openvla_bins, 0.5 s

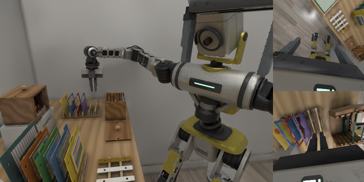R -247 -11 889, -2 94 33, 99 -3 15, 10. L 136 -50 254, -4 94 33, -67 -27 69, 110. Base. Camera 448, 4 -94 -33

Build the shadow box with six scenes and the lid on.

92 131 129 127 126 128 23 128 128 128 128 128 128 255 128 128 128
